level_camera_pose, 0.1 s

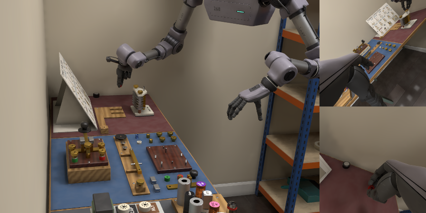R -184 614 2004, -11 99 0, -1 0 100, 10, tips 14 33 124, 21 57 125, 5 59 124, -12 43 56, -28 40 51. L 351 532 1397, -5 100 0, 100 5 -2, 96, tips 15 12 123, 26 -105 124, 5 -106 125, -16 -106 122, -40 -102 103. Base. Camera 721, 2 34 94, 100 -5 0
R454654751489599500499500600010t500500500i500500500m500500500r500500500l500500500 L588633599495600500600505498096t500500500i500500500m500500500r500500500l500500500 B500500500

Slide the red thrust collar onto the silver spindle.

R460645742488599497472499596000t502514495i499493497m500493497
